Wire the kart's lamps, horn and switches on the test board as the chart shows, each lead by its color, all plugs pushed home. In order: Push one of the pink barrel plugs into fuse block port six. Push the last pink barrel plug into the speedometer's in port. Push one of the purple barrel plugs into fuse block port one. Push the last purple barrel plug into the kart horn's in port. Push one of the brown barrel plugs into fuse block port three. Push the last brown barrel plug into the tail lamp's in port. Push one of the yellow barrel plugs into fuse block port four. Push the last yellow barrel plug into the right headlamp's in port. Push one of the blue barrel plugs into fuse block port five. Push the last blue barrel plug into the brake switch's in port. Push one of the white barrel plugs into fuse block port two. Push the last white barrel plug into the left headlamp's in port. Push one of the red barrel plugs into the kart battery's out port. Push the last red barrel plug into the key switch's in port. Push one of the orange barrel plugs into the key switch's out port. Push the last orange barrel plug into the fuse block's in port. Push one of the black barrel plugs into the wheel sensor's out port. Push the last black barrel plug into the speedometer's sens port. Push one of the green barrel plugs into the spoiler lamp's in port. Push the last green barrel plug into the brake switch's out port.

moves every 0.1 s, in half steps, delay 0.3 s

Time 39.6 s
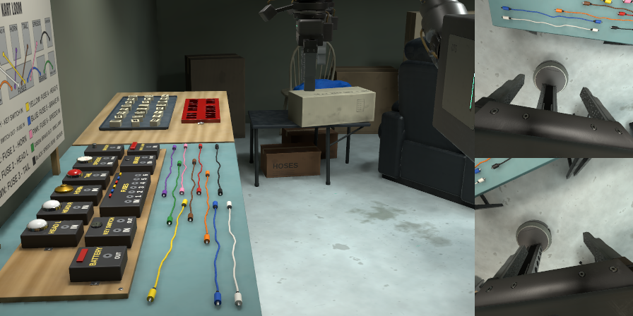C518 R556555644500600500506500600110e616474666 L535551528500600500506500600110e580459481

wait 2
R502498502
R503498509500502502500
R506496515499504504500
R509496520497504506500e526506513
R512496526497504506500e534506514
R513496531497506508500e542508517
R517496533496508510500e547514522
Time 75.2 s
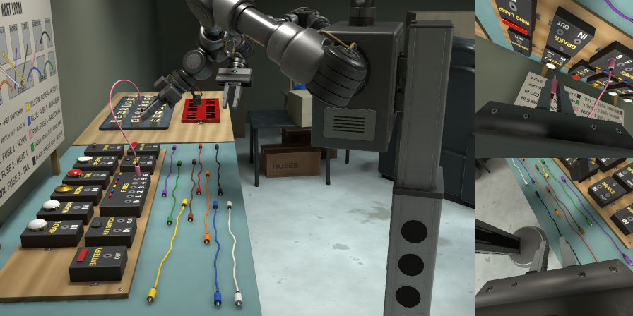C518 R491594672484577438403500525023e556536749 L425595638425566492519510402011e483514595

L416568480492500501500e465600488
L436564485e475590494
L453560490498500500500e481582491
L471548493e487560492
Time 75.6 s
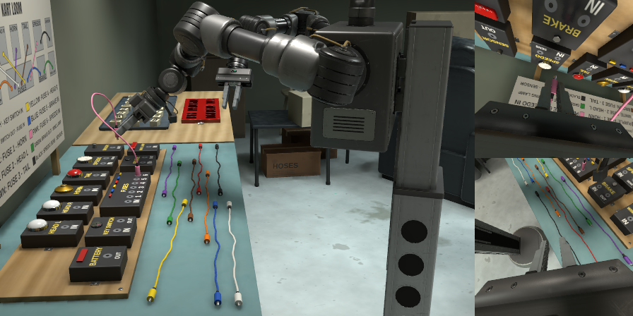C518 R491594672484577438403500525023e556536749 L407607634425565486520501402011e475532593

L483536495e490544496
L492518499
L498508500
hold
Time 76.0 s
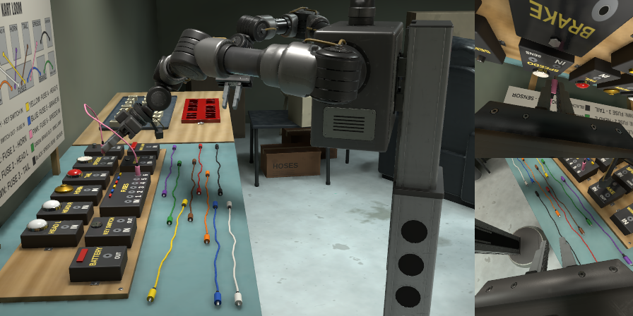C518 R491594672484577438403500525023e556536749 L400617632426565485520500402011e472545592

hold
hold
hold
hold
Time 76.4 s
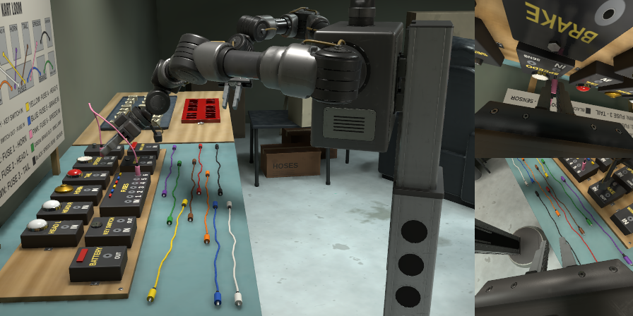C518 R491594672484577438403500525023e556536749 L400618632426565485520500402011e472546592

L500506500500500502500
L500514500
L500520500500500502500e498524498
L500518500
L500520500
L500522500
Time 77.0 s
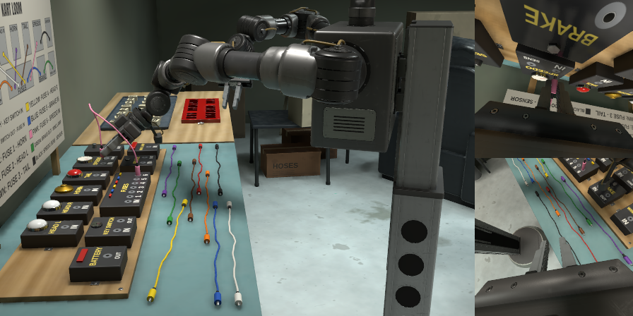C518 R491594672484577438403500525023e556536749 L400619632425564485520500402011e472548592

L500526500500500500500
L500530500
L500528500
hold
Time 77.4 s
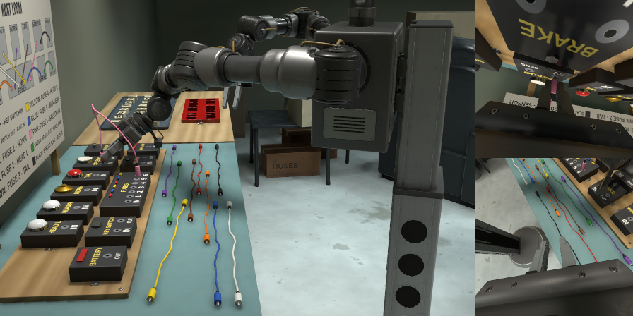C518 R491594672484577438403500525023e556536749 L400622632424563485520500402011e472551592

L500520500
hold
hold
L500522500
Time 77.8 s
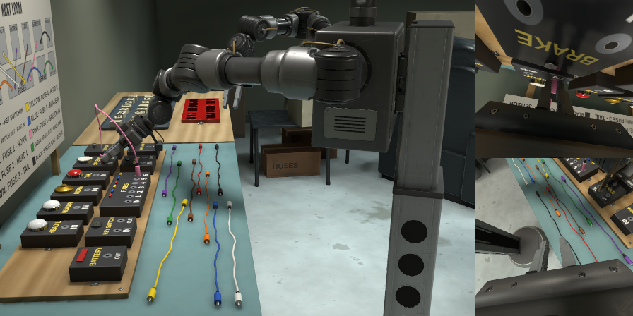C518 R492594672484577438403500525023e556536749 L400623632423562485520500402011e472552593

L500524500
L500526500
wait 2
L500512500
L500500500
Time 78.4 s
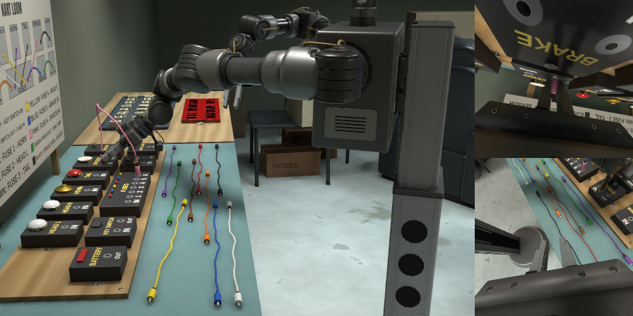C518 R492594672483577438403500525023e556536749 L400623632423562485520500402011e473553593

L500498500
hold
hold
hold
hold
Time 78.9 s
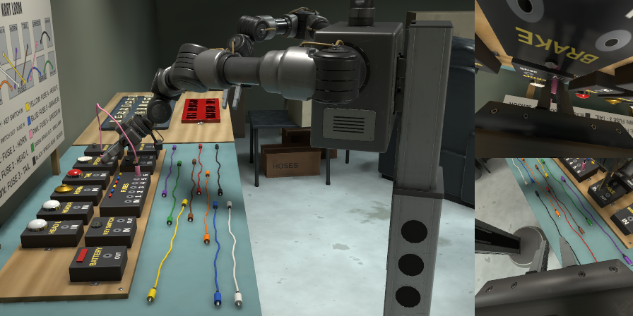C518 R491594672484577438403500525023e556536749 L400623632425564485520500402011e472551592

hold
L500498500500500500510
L500498500500500500507
hold
hold
